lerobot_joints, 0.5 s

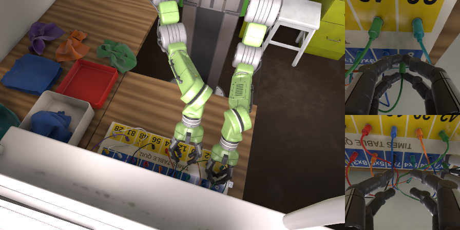R joints -30 26 18 65 138 99 83, 645 77 163, 46 5 -88, -10 99 0, 26, tips 18 -21 146, 18 21 147, -18 21 146, -18 -21 146. L joints 1 12 11 79 157 82 65, 662 208 90, 54 0 -84, 0 100 0, 0, tips 18 6 147, 18 -7 147, -18 -9 147, -18 9 147. Torso joints 749. Base. Camera 911 99 942, -46 -13 -88, -30 95 2
{"right_j1.pos": -30.4, "right_j2.pos": 26.0, "right_j3.pos": 17.6, "right_j4.pos": 64.6, "right_j5.pos": 138.2, "right_j6.pos": 99.2, "right_j7.pos": 83.1, "right_grip.pos": 20, "right_thumb_x.pos": 18.3, "right_thumb_y.pos": -20.8, "right_thumb_z.pos": 146.3, "right_index_x.pos": 18.4, "right_index_y.pos": 20.9, "right_index_z.pos": 146.7, "right_middle_x.pos": -18.4, "right_middle_y.pos": 20.6, "right_middle_z.pos": 146.3, "right_ring_x.pos": -18.4, "right_ring_y.pos": -21.3, "right_ring_z.pos": 146.3, "left_j1.pos": 1.3, "left_j2.pos": 12.4, "left_j3.pos": 11.2, "left_j4.pos": 79.1, "left_j5.pos": 157.2, "left_j6.pos": 82.4, "left_j7.pos": 65.1, "left_grip.pos": 0, "left_thumb_x.pos": 18.3, "left_thumb_y.pos": 5.8, "left_thumb_z.pos": 146.7, "left_index_x.pos": 18.4, "left_index_y.pos": -6.5, "left_index_z.pos": 146.6, "left_middle_x.pos": -18.4, "left_middle_y.pos": -9.3, "left_middle_z.pos": 147.3, "left_ring_x.pos": -18.4, "left_ring_y.pos": 8.6, "left_ring_z.pos": 146.9, "t1.pos": 748.5, "forward.pos": 0.0, "left.pos": 0.0, "turn_left.pos": 0.0}

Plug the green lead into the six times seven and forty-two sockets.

{"right_j1.pos": -30.4, "right_j2.pos": 26.0, "right_j3.pos": 17.6, "right_j4.pos": 64.6, "right_j5.pos": 138.2, "right_j6.pos": 99.2, "right_j7.pos": 83.1, "right_grip.pos": 21, "right_thumb_x.pos": 18.3, "right_thumb_y.pos": -20.9, "right_thumb_z.pos": 146.7, "right_index_x.pos": 18.4, "right_index_y.pos": 20.6, "right_index_z.pos": 146.5, "right_middle_x.pos": -18.4, "right_middle_y.pos": 21.1, "right_middle_z.pos": 146.7, "right_ring_x.pos": -18.4, "right_ring_y.pos": -21.3, "right_ring_z.pos": 146.4, "left_j1.pos": 3.7, "left_j2.pos": 12.3, "left_j3.pos": 12.1, "left_j4.pos": 79.7, "left_j5.pos": 157.9, "left_j6.pos": 84.3, "left_j7.pos": 61.9, "left_grip.pos": 0, "left_thumb_x.pos": 18.3, "left_thumb_y.pos": 2.4, "left_thumb_z.pos": 144.7, "left_index_x.pos": 18.4, "left_index_y.pos": -1.0, "left_index_z.pos": 143.9, "left_middle_x.pos": -18.4, "left_middle_y.pos": -1.7, "left_middle_z.pos": 144.5, "left_ring_x.pos": -18.4, "left_ring_y.pos": 1.2, "left_ring_z.pos": 144.1, "t1.pos": 748.5, "forward.pos": -0.2, "left.pos": 0.0, "turn_left.pos": 0.0}
